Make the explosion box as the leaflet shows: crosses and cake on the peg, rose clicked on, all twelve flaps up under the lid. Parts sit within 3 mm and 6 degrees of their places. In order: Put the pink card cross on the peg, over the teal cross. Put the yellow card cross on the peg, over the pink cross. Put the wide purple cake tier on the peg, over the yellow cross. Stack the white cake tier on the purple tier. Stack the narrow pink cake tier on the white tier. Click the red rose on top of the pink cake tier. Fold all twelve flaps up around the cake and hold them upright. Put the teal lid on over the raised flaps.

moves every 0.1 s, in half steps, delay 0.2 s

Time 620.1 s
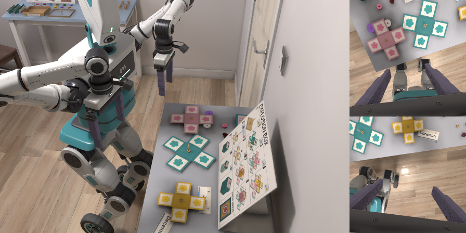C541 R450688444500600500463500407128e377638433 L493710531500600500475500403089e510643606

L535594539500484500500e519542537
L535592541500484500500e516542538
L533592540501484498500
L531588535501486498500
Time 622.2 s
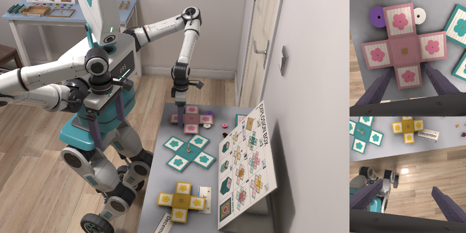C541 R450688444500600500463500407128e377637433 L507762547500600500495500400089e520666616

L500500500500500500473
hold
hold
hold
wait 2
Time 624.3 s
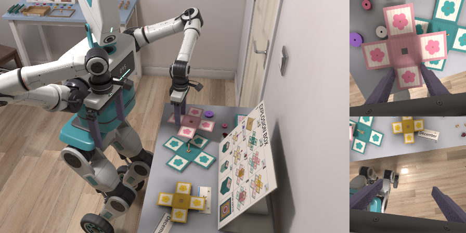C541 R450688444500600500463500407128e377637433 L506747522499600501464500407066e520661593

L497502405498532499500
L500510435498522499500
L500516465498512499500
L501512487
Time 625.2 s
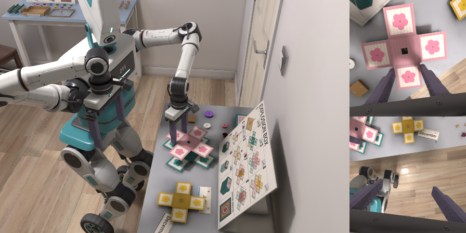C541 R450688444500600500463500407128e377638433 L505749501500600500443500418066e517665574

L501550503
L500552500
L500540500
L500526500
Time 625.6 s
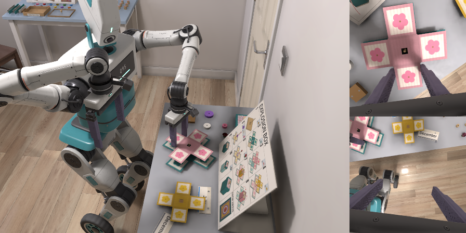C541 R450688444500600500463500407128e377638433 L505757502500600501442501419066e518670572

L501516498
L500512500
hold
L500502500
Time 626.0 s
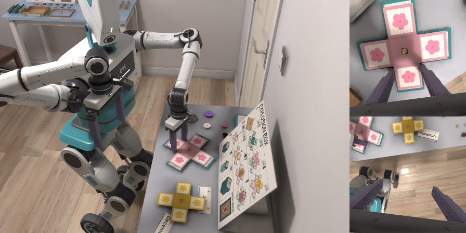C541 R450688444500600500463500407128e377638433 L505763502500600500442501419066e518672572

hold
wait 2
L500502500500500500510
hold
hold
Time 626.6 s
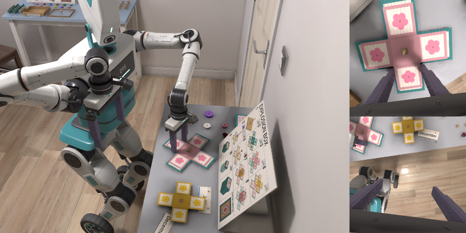C541 R450688444500600500463500407128e377638433 L505763502500600500442500419066e518673572

hold
L500488500
L500466500
L505442509
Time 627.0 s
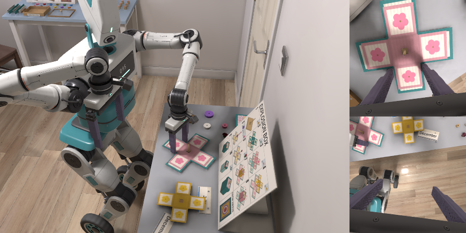C541 R450688444500600500463500407128e377638433 L505762502500600500442500419076e518672572

L514424523e500456535
L530434548500498500490e504458556
L544462569500496500500
L554488586
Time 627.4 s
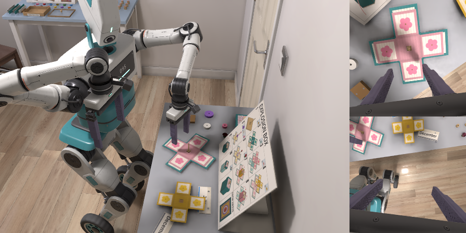C541 R450688444500600500463500407128e377637433 L509748507501600500442500418076e519664580

L557498590502498501500
L557500590502496501500
L555500589e499502584
L557500590500498500500e493502582
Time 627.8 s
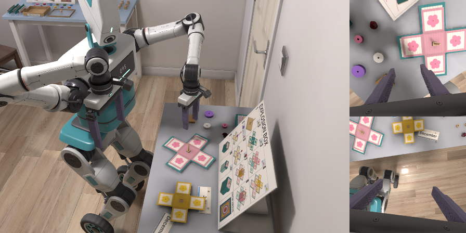C541 R450688444500600500463500407128e377638433 L521747526500600500444500417066e521664600

L558500588500496500500e489506580
L555502589
L556500587503498499500
L546508574503498499500
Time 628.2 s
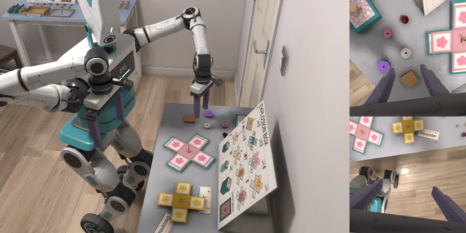C541 R450688444500600500463500407128e377638433 L534747545500600499446499416066e519666618

L532520551
L517522527500498500500
L507512509
hold
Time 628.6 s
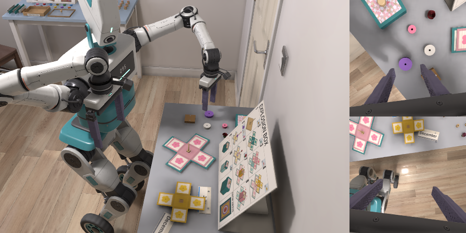C541 R450688444500600500463500407128e377638433 L541750557500600500447500415066e517669627

hold
hold
hold
R501502494501502498500
R498504484502504496500
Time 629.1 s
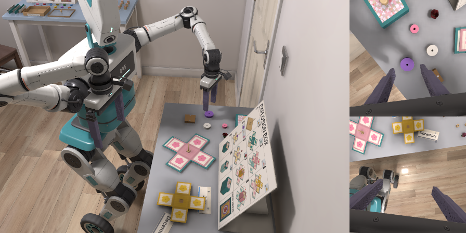C541 R450688444500600500463500407128e377638433 L541750557500600500447500415066e517670627

R497506472505506493500
R496510463506510492500e478530484
R496516455508512491500e477536483
R495524450508514491500e476548479
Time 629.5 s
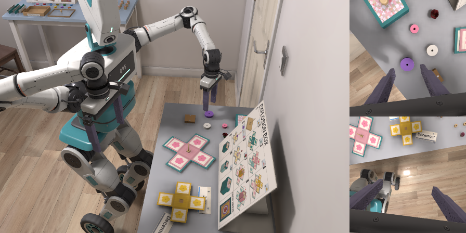C541 R449690438505600503458505409128e374643430 L541750557500600500447500415066e517670627

R498534445511514490500e479560473
R500544444513512490500e482566471
R504556445513512490500e488578467
R510566452512510492500e497584466
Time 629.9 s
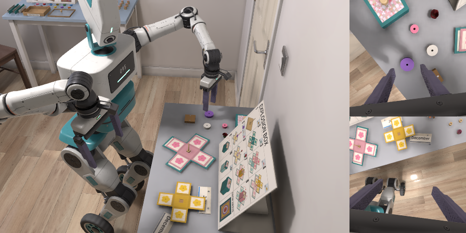C541 R449697426513598511451516415128e369656425 L541750557500600500447500415066e517670627

R519576460513506495500e512586466
R530582471512500497500e525586467
R540588482511496500500e538584468
R550588495508494501500e553578468
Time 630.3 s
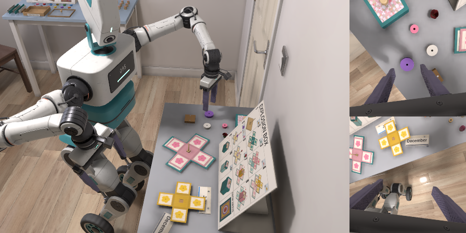C541 R453713418519596521448528419128e371675417 L541750557500600500447500415066e517670627

R560586506506490502500e563576475
R566580518501484503500e577572479
R570574526496480505500e579548484
R574562530491478505500e585532489
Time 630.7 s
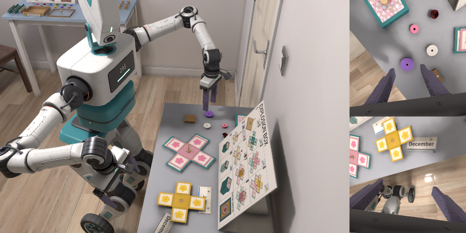C541 R465732419515595527454531417128e385692412 L541750557500600500447500415066e517669627

R572552531489478506500e587524494
R566544533484478506500e583514499
R562534529482478505500e577504503
R556524526481480503500e576496506
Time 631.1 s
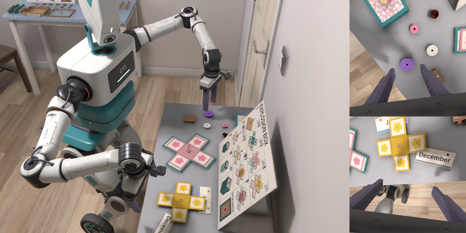C541 R481744425506598521468522408128e404697410 L541750557500600500447500415066e517670627

R550518521481482503500e564490508
R543512516482482501500e557486509
R536506511483486499500e546486509
R527504507487490501500e532490507
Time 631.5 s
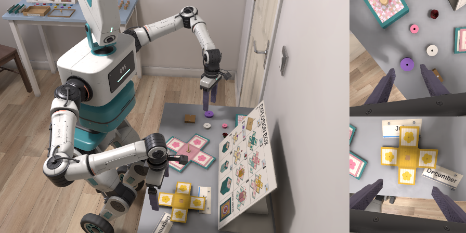C541 R492748430501600508482508402128e419695411 L541750557500600500447500415066e517669627

R518502503491492501500
R510500502494496499500
R504500502
hold
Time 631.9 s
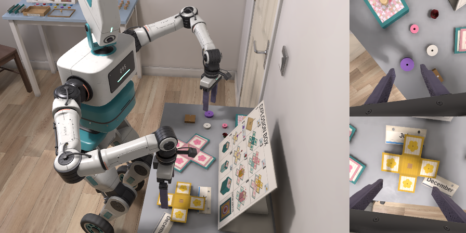C541 R496748431500600500487500401128e425694413 L541750557500600500447500415066e517670627

hold
R500514500502500501460
R500530500502500501460
R501544498500500500460
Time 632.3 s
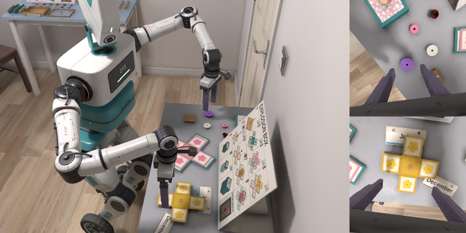C541 R496750431500600500487500401128e425694413 L541750557500600500447500415066e517670627

R501548498
R500542500
R500534500500500500472
R500522500
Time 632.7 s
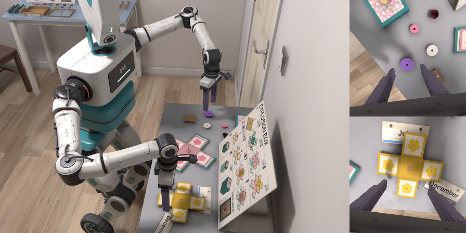C541 R497759431500600500487500401088e424698413 L541750557500600500447500415066e517670627

R500512500
R500504500
hold
R500500500500500500473
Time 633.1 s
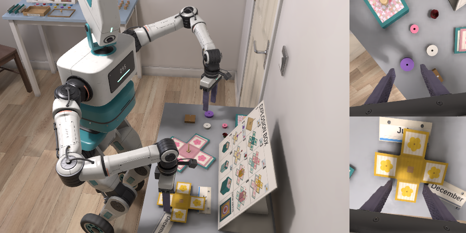C541 R497762431500600500487500401079e424699413 L541750557500600500447500415066e517670627

hold
hold
hold
hold
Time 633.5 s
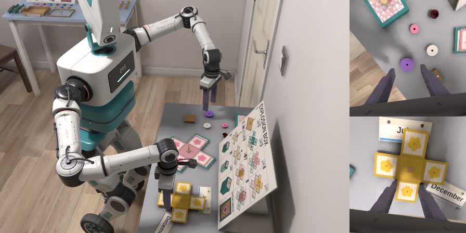C541 R497762431500600500487500401056e424699413 L541750557500600500447500415066e517670627

R500500500500500500495
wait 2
R500478500
R500456504
R503434519
R504430537
R507448555500510500500
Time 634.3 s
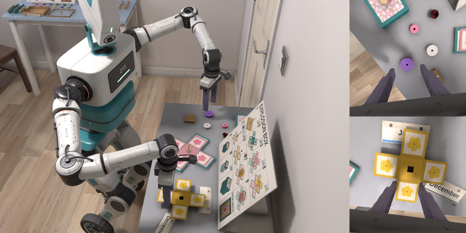C541 R497756431500600500487500401056e424697413 L541750557500600500447500415066e517670627

R510478574500520500500
R512494588500522500500
R513498597502520501500
R512500599502520501500e551496524
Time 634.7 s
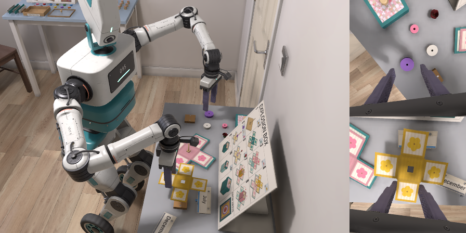C541 R499747447500600500476500403056e433695416 L541750557500600500447500415066e517670627

R512500599502520501500e556498531
R511500601500520500500e559502536
R511500601500520500500e558484538
R514500600501520498500e558476542
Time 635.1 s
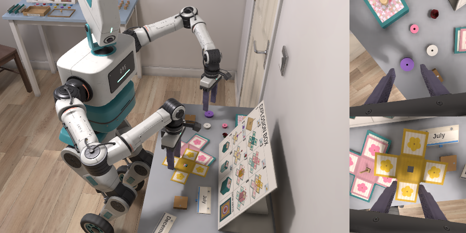C541 R502747469500600500462500408056e445695422 L541750557500600500447500415066e517670627

R514500600503520499500e557492549
R512500599502520501500
R512500592502520501500
R508508567501514498500
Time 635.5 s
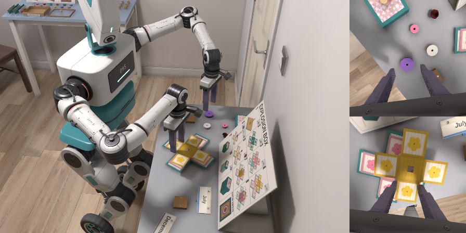C541 R505747491499600500448500414056e459692433 L541750557500600500447500415066e517669627

R504516537501508498500
R500514515
hold
hold
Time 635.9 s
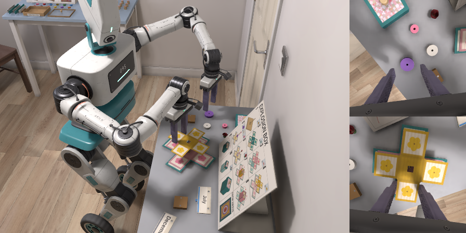C541 R506749501500600500442500419056e464693440 L541750557500600500447500415066e517669627

hold
R503516499 L502518501
R503534499500502500500 L502538501
R502548501 L502550501
R500550500 L502550501
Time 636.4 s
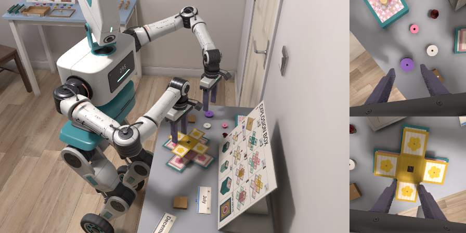C541 R506752501500600500442500419056e464695440 L541753557500600500447500415066e518671627

R500540500 L503542499
R500524500 L501532498e503504493
R500516500 L500518500e502502496
R501512498 Le501500498
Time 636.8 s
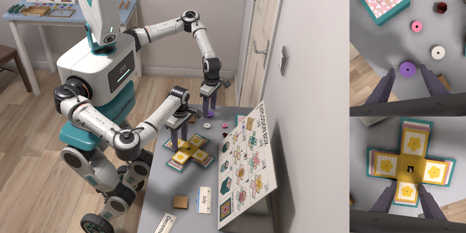C541 R506761501500600500441500419056e463699440 L542763557500600500447500415066e519674625

hold
hold
L498500499500500500473
hold
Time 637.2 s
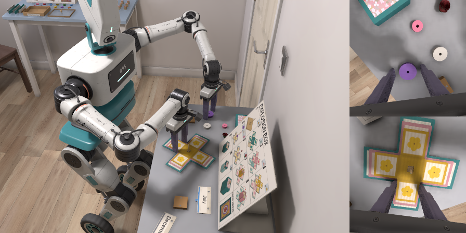C541 R506763501500600500441500419056e463700440 L542764557500600500447500415066e519674625

L500500500
hold
hold
hold
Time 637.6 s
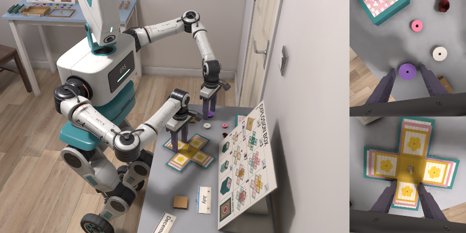C541 R506763501500600500441500419056e463700440 L542764557500600500447500415044e519674625

hold
L500500500500500500494
hold
hold
R500500500500500500510
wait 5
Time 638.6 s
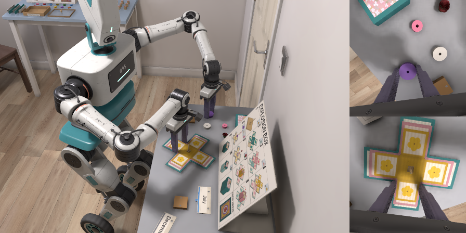C541 R506763501500600500441500419066e463700439 L542764557500600500447500415043e519674625

R500488500 L500486500
R500466500 L500464500
R496440489 L497438492
R488424471 L492418479
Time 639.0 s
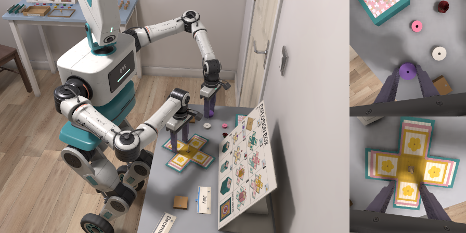C541 R506759501500600500441500419066e463698439 L542761557500600500447500415043e519673626

R482432446 L480426455502502501500
R473458421 L470456424
R468478403 L463484404500502500500e516480418
R464486397 L461498398500504500500e514486412
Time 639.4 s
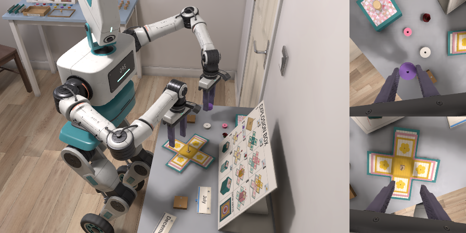C541 R502746490500600500441501419066e457692431 L538747547500600500447500415043e519667619

R463490399 L460498400e511494409
R464490402 L459500398498502499500e505494408
R468492412 L459502398498502499500
R475494431 L461500398498504499500
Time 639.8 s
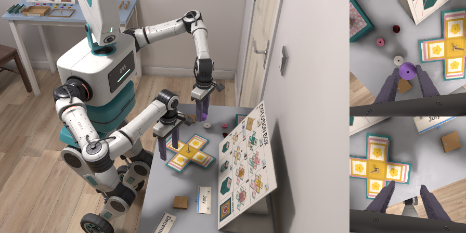C541 R494743468500600501442501419066e439691418 L529746525500600501445501416043e521665598

R486496457 L461500398
R495498482 L460500400
L465504413498502499500
L475510437
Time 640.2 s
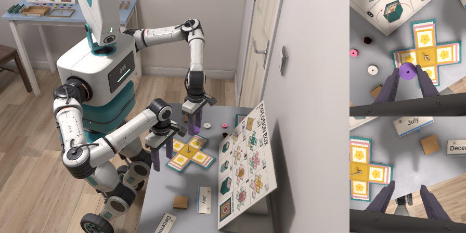C541 R491742458500600501442501419066e431691415 L520746503500600501444501417043e518666577

L486510461
L496506485
hold
hold
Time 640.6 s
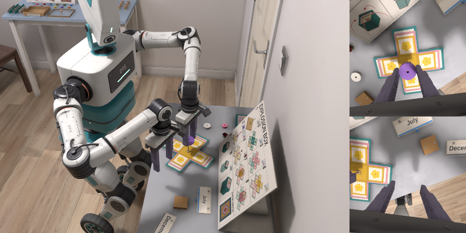C541 R491742458500600500441500419066e431691415 L516748494501600500443500418043e516668568

hold
hold
L496504498
L495510496e497498497
L496518498
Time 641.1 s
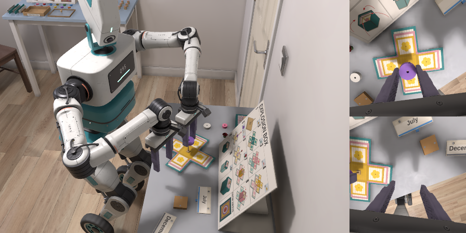C541 R491742458500600500441500419066e431691415 L516748494501600500443500418043e516669568

L498522499
L500532500
L500540500
L500542500
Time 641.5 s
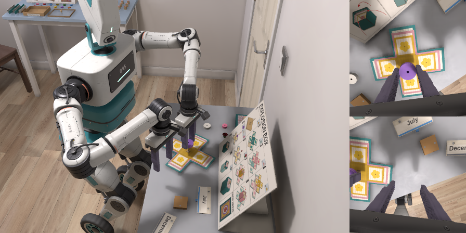C541 R491742458500600500441500419066e431691415 L515753494501600500443500418043e516670567

L500538500
L500522500
hold
hold
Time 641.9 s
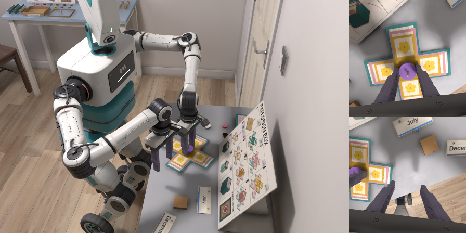C541 R491742458500600500441500419066e431691415 L515761494501600500443500418043e516674566

L500500500500502500513
hold
hold
hold
hold
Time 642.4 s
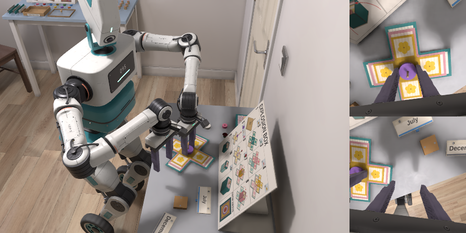C541 R491742458500600500441500419066e431691415 L515761494501600500442500418043e516674566

hold
L500496500
L500474500
R501500503500498500490 L502450505
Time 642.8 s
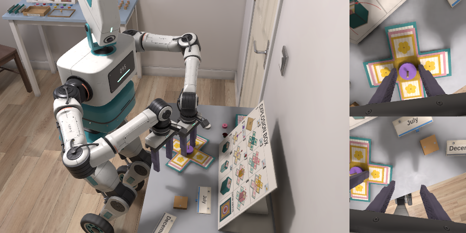C541 R491742458500600500441500419066e431691415 L515761494501600500442500418056e516674566

R511500520500494496500 L508436532
R526502542497488492500 L515436561
R543504567497480488500 L524456586e517464588
R553506584496474483500 L527480603e517478601
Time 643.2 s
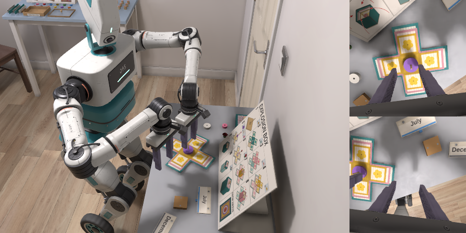C541 R492742461502600500444501417056e432691415 L516750498501600500442500418056e517669570

R557504590497472481500 L527494610e513488606
R560504593497470481500 L527496610e507492605
R558504593497470481500 L528494608e499496604
R558504593498472480500 L530494609e492500603
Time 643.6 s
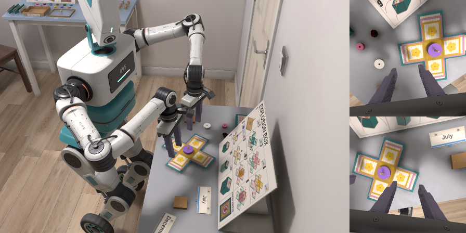C541 R506744481516599499464504407056e449692425 L523745523501600499442500418056e521663598

R557504594498472480500 L530494609e484502602
R557504594497472481500 L528494608
R557504594497470481500 L528496608
R557504594498470480500 L530494609
